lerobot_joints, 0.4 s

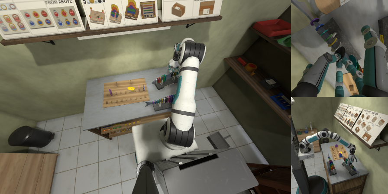R joints 25 53 70 -1 57 -124, 660 -277 169, -2 0 -100, -18 98 0, 2, tips 0 -8 146, 89 -29 145, 6 7 147, -6 8 147, -89 -29 145. Torso joints 766. Base. Head -14 59. Camera 9 169 897, 50 -12 -86, -24 -97 0
{"j1.pos": 24.6, "j2.pos": 53.2, "j3.pos": 70.4, "j4.pos": -0.7, "j5.pos": 57.4, "j6.pos": -124.3, "grip.pos": 1, "thumb_x.pos": 0.0, "thumb_y.pos": -7.6, "thumb_z.pos": 146.4, "index_x.pos": 89.0, "index_y.pos": -29.0, "index_z.pos": 145.1, "middle_x.pos": 6.2, "middle_y.pos": 7.3, "middle_z.pos": 147.4, "ring_x.pos": -6.2, "ring_y.pos": 7.7, "ring_z.pos": 146.8, "little_x.pos": -89.2, "little_y.pos": -29.1, "little_z.pos": 145.3, "t1.pos": 766.3, "forward.pos": 0.0, "left.pos": 0.0, "turn_left.pos": 0.0, "pan.pos": -13.9, "tilt.pos": 59.2}

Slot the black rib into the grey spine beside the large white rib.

{"j1.pos": 24.3, "j2.pos": 54.4, "j3.pos": 69.9, "j4.pos": -1.4, "j5.pos": 57.2, "j6.pos": -123.7, "grip.pos": 0, "thumb_x.pos": 0.0, "thumb_y.pos": -2.6, "thumb_z.pos": 143.4, "index_x.pos": 89.8, "index_y.pos": -28.9, "index_z.pos": 145.2, "middle_x.pos": 1.0, "middle_y.pos": 1.3, "middle_z.pos": 142.9, "ring_x.pos": -1.9, "ring_y.pos": 1.9, "ring_z.pos": 142.7, "little_x.pos": -88.8, "little_y.pos": -29.1, "little_z.pos": 145.5, "t1.pos": 766.3, "forward.pos": -0.1, "left.pos": 0.2, "turn_left.pos": 0.0, "pan.pos": -13.9, "tilt.pos": 59.1}
